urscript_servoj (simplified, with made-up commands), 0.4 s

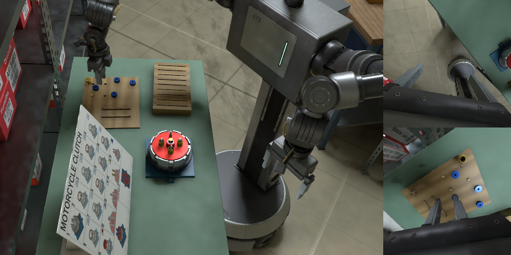R joints 108 43 -126 90 -66 13 6, 553 -391 110, 0 0 -100, -76 -65 0, 28. L joints -30 137 33 116 -64 31 149, 447 390 293, 0 0 -100, 0 -100 0, 110. Torso joints 777. Camera 1080 665 1151, -47 -48 -74, -78 62 9
right: servoj([1.8881, 0.7464, -2.1970, 1.5795, -1.1601, 0.2303, 0.1011])
right: rq_move(191)
left: servoj([-0.5286, 2.3860, 0.5728, 2.0246, -1.1250, 0.5469, 2.5969])
left: rq_move(0)
set_torso([0.777])

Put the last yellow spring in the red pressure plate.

right: servoj([1.8034, 0.8518, -2.1980, 1.3549, -1.1584, 0.2416, -0.1989])
left: servoj([-0.5292, 2.3859, 0.5720, 2.0230, -1.1252, 0.5469, 2.5950])
